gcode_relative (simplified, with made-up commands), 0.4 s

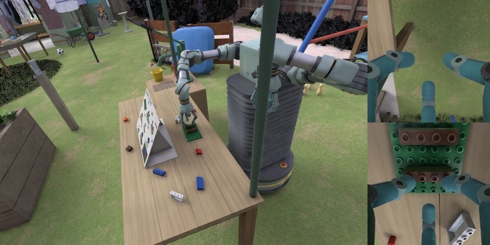R 542 -50 48, 0 0 -100, 79 -62 0, 38, tips 0 -27 146, 23 13 146, -24 14 146. L 306 360 299, 0 0 -100, -88 -47 0, 40, tips 0 28 147, 24 -14 147, -24 -14 147. Base. Camera 821 915 802, -20 -78 -60, -92 36 -16

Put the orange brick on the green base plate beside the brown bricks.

T1 G91 G1 X-0.5 Y-0.1 Z3.7 A0.0 B0.0 C0.0 S39.7
T1 M100 (thumb) 0.0 -1.9 0.2
T1 M100 (index) 1.3 0.5 -0.5
T2 G91 G1 X-0.4 Y0.0 Z0.1 A0.0 B0.0 C0.0 S39.8
